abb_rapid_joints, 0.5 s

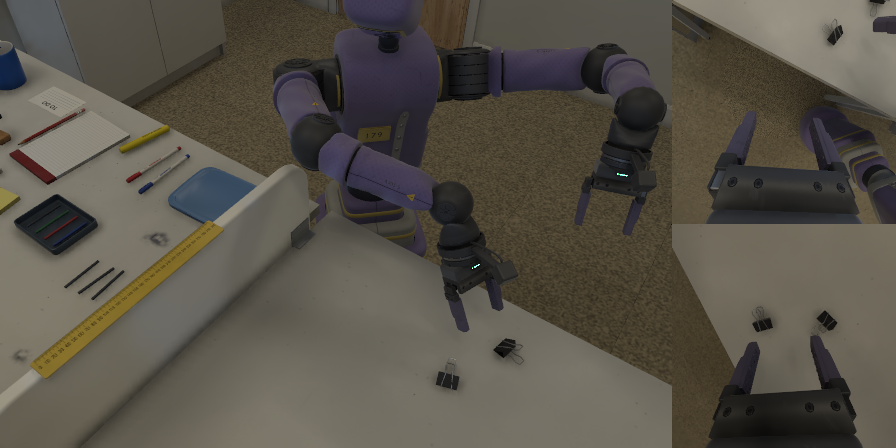R joints 116 5 -107 65 90 -56 40, 536 56 92, 48 23 -85, 42 -91 -1, 59. L joints 131 69 -102 94 102 -79 -1, 445 276 160, 38 -19 -91, -44 -90 0, 62. Torso joints 184. Camera 1022 -233 819, -69 10 -72, 15 99 0
T_ROB_R: MoveAbsJ [116.4,5.0,-107.0,65.5,90.0,-55.5,39.7], vmax, fine, tool0;
T_ROB_R: g_MoveTo 58.8;
T_ROB_L: MoveAbsJ [131.4,68.7,-102.2,93.7,102.1,-79.5,-0.8], vmax, fine, tool0;
T_ROB_L: g_MoveTo 61.6;
Set_torso [184.4];

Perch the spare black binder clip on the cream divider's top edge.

T_ROB_R: MoveAbsJ [107.1,-5.5,-105.1,50.0,88.8,-50.2,27.9], vmax, fine, tool0;
T_ROB_R: g_MoveTo 61.8;
T_ROB_L: MoveAbsJ [131.4,68.7,-102.2,93.8,102.1,-79.5,-0.6], vmax, fine, tool0;
